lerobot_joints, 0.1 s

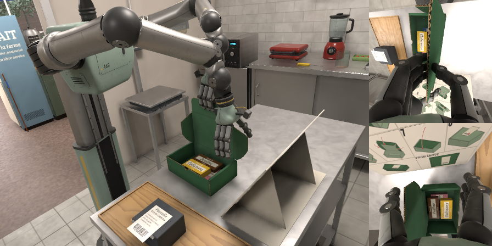R joints 105 8 -126 77 -58 9 -86, 659 -72 1055, 23 -4 -97, -39 -92 -5, 126, tips 0 -76 145, 23 74 146, 0 74 146, -23 74 146. L joints 109 22 -111 95 -63 26 52, 528 40 1136, -11 -23 -97, 39 88 -26, 0, tips 0 9 143, 23 -6 146, 0 -5 146, -23 -5 145. Torso joints 884. Base. Camera 854 -799 1516, -42 79 -44, 90 42 -11
{"right_j1.pos": 105.4, "right_j2.pos": 7.9, "right_j3.pos": -125.9, "right_j4.pos": 76.7, "right_j5.pos": -57.6, "right_j6.pos": 8.7, "right_j7.pos": -86.3, "right_grip.pos": 100, "right_thumb_x.pos": 0.0, "right_thumb_y.pos": -76.1, "right_thumb_z.pos": 144.7, "right_index_x.pos": 23.0, "right_index_y.pos": 74.2, "right_index_z.pos": 146.4, "right_middle_x.pos": 0.0, "right_middle_y.pos": 73.7, "right_middle_z.pos": 146.4, "right_ring_x.pos": -23.0, "right_ring_y.pos": 74.2, "right_ring_z.pos": 146.4, "left_j1.pos": 109.3, "left_j2.pos": 22.4, "left_j3.pos": -111.3, "left_j4.pos": 94.9, "left_j5.pos": -62.9, "left_j6.pos": 26.3, "left_j7.pos": 51.6, "left_grip.pos": 0, "left_thumb_x.pos": 0.0, "left_thumb_y.pos": 9.1, "left_thumb_z.pos": 143.3, "left_index_x.pos": 23.0, "left_index_y.pos": -6.2, "left_index_z.pos": 145.7, "left_middle_x.pos": 0.0, "left_middle_y.pos": -5.1, "left_middle_z.pos": 146.5, "left_ring_x.pos": -23.0, "left_ring_y.pos": -5.2, "left_ring_z.pos": 145.3, "t1.pos": 883.7, "forward.pos": 0.0, "left.pos": 0.0, "turn_left.pos": 0.0}

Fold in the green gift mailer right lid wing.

{"right_j1.pos": 104.3, "right_j2.pos": 11.9, "right_j3.pos": -126.5, "right_j4.pos": 80.8, "right_j5.pos": -55.9, "right_j6.pos": 6.4, "right_j7.pos": -86.4, "right_grip.pos": 100, "right_thumb_x.pos": 0.0, "right_thumb_y.pos": -76.1, "right_thumb_z.pos": 144.7, "right_index_x.pos": 23.0, "right_index_y.pos": 74.1, "right_index_z.pos": 145.9, "right_middle_x.pos": 0.0, "right_middle_y.pos": 74.1, "right_middle_z.pos": 146.3, "right_ring_x.pos": -23.0, "right_ring_y.pos": 73.6, "right_ring_z.pos": 146.2, "left_j1.pos": 109.0, "left_j2.pos": 22.3, "left_j3.pos": -111.4, "left_j4.pos": 94.9, "left_j5.pos": -62.7, "left_j6.pos": 26.1, "left_j7.pos": 51.5, "left_grip.pos": 0, "left_thumb_x.pos": 0.0, "left_thumb_y.pos": -10.9, "left_thumb_z.pos": 132.3, "left_index_x.pos": 23.0, "left_index_y.pos": 5.8, "left_index_z.pos": 139.7, "left_middle_x.pos": 0.0, "left_middle_y.pos": 11.9, "left_middle_z.pos": 137.5, "left_ring_x.pos": -23.0, "left_ring_y.pos": 3.8, "left_ring_z.pos": 141.3, "t1.pos": 883.6, "forward.pos": 0.0, "left.pos": -0.1, "turn_left.pos": 0.0}
